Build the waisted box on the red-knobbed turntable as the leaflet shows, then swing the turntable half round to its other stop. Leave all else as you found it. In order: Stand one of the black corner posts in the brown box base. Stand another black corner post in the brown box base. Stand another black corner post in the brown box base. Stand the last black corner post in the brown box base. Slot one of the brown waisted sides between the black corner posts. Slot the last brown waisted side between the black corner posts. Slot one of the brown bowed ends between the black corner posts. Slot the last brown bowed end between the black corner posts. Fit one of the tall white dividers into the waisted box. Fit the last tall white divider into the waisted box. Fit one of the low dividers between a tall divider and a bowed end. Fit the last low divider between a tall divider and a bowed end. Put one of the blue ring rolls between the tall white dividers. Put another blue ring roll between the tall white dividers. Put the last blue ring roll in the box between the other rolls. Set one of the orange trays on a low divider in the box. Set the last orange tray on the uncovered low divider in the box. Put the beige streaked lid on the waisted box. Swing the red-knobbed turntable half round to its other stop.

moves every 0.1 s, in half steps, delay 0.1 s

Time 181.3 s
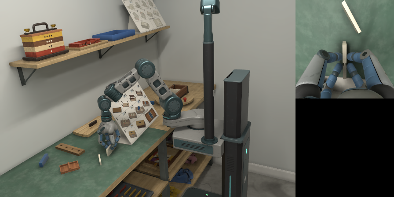C521 R427696586500600500457500590021t500480658i520500657m500520658r480500658e486592601

Rt500505500i495500500m500495500r505500500
Rt500502499i498500499m500498499r502500499
Rt500512493i481500489m500481489r519500489
Rt500523485i466500476m500465476r534500476
Rt500529479i457500465m500457465r542500465
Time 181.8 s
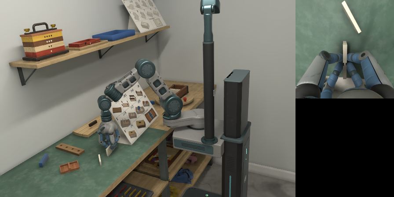C521 R427696586500600500457500590014t500484657i517500657m500517657r483500657e486592602

Ri459500466m500459466r541500467
R501492502t500527482i459500467r540500468
R503482501
R518460498500496500500
